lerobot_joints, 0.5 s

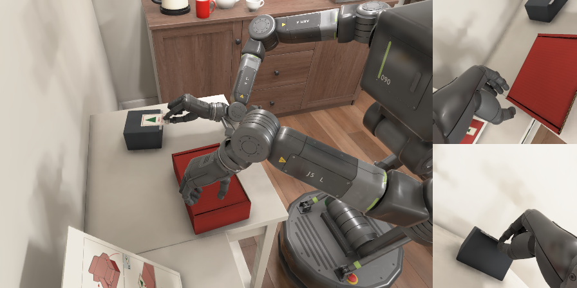R joints 81 37 -117 84 -35 -76 132, 680 -251 858, 88 -16 -44, 44 -8 90, 0, tips 15 40 124, 17 54 126, 6 43 74, -10 40 66, -22 39 60. L joints 85 28 -69 72 70 -70 12, 639 121 918, -7 3 -100, -86 50 7, 36, tips 15 -22 125, 21 -72 125, 4 -73 125, -12 -73 122, -27 -75 109. Torso joints 235. Base. Camera 736 518 1444, -20 -71 -68, -96 27 0
{"right_j1.pos": 80.8, "right_j2.pos": 37.3, "right_j3.pos": -116.8, "right_j4.pos": 84.4, "right_j5.pos": -35.2, "right_j6.pos": -76.1, "right_j7.pos": 131.6, "right_grip.pos": 0, "right_thumb_x.pos": 15.3, "right_thumb_y.pos": 40.2, "right_thumb_z.pos": 124.5, "right_index_x.pos": 16.5, "right_index_y.pos": 53.6, "right_index_z.pos": 126.0, "right_middle_x.pos": 6.3, "right_middle_y.pos": 43.4, "right_middle_z.pos": 74.2, "right_ring_x.pos": -9.9, "right_ring_y.pos": 40.1, "right_ring_z.pos": 66.1, "right_little_x.pos": -21.7, "right_little_y.pos": 39.1, "right_little_z.pos": 59.5, "left_j1.pos": 85.0, "left_j2.pos": 28.1, "left_j3.pos": -69.4, "left_j4.pos": 72.5, "left_j5.pos": 70.1, "left_j6.pos": -69.6, "left_j7.pos": 11.6, "left_grip.pos": 37, "left_thumb_x.pos": 15.1, "left_thumb_y.pos": -21.6, "left_thumb_z.pos": 124.8, "left_index_x.pos": 21.2, "left_index_y.pos": -72.3, "left_index_z.pos": 125.2, "left_middle_x.pos": 3.7, "left_middle_y.pos": -72.7, "left_middle_z.pos": 125.1, "left_ring_x.pos": -12.0, "left_ring_y.pos": -73.2, "left_ring_z.pos": 121.6, "left_little_x.pos": -27.4, "left_little_y.pos": -75.3, "left_little_z.pos": 109.2, "t1.pos": 234.7, "forward.pos": 0.0, "left.pos": 0.0, "turn_left.pos": 0.0}

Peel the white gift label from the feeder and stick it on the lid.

{"right_j1.pos": 81.0, "right_j2.pos": 37.5, "right_j3.pos": -116.6, "right_j4.pos": 84.7, "right_j5.pos": -35.1, "right_j6.pos": -76.1, "right_j7.pos": 131.3, "right_grip.pos": 0, "right_thumb_x.pos": 19.4, "right_thumb_y.pos": 74.0, "right_thumb_z.pos": 105.1, "right_index_x.pos": 24.3, "right_index_y.pos": 16.1, "right_index_z.pos": 102.8, "right_middle_x.pos": 6.3, "right_middle_y.pos": 43.5, "right_middle_z.pos": 68.6, "right_ring_x.pos": -9.9, "right_ring_y.pos": 40.1, "right_ring_z.pos": 60.7, "right_little_x.pos": -20.5, "right_little_y.pos": 39.7, "right_little_z.pos": 54.8, "left_j1.pos": 85.1, "left_j2.pos": 28.1, "left_j3.pos": -69.4, "left_j4.pos": 72.4, "left_j5.pos": 70.1, "left_j6.pos": -69.6, "left_j7.pos": 11.5, "left_grip.pos": 38, "left_thumb_x.pos": 15.2, "left_thumb_y.pos": -21.3, "left_thumb_z.pos": 124.8, "left_index_x.pos": 21.1, "left_index_y.pos": -72.7, "left_index_z.pos": 125.3, "left_middle_x.pos": 3.7, "left_middle_y.pos": -72.2, "left_middle_z.pos": 124.7, "left_ring_x.pos": -12.1, "left_ring_y.pos": -73.8, "left_ring_z.pos": 121.6, "left_little_x.pos": -27.6, "left_little_y.pos": -75.8, "left_little_z.pos": 109.2, "t1.pos": 234.5, "forward.pos": 0.0, "left.pos": 0.0, "turn_left.pos": 0.0}
